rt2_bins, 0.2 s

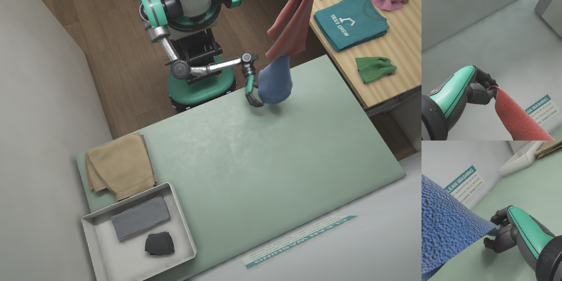R 652 136 84, 85 46 -27, 48 -88 0, 34, tips 15 23 124, 21 72 125, 4 72 125, -12 72 122, -28 74 110. L 598 187 691, 81 -30 -50, -47 17 -87, 0, tips 17 -45 123, 25 -58 127, 4 -53 125, -13 -48 121, -28 -50 110. Base. Camera 1059 -291 1206, -27 9 -96, 38 92 -2

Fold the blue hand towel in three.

0 128 128 128 128 128 128 181 128 135 128 128 125 128 128 127 128 128 126 128 128 127 128 128 128 128 128 128 128 255 128 128 128 128 128 128 128 128 128 128 128 128 128 128 128 128 128 128
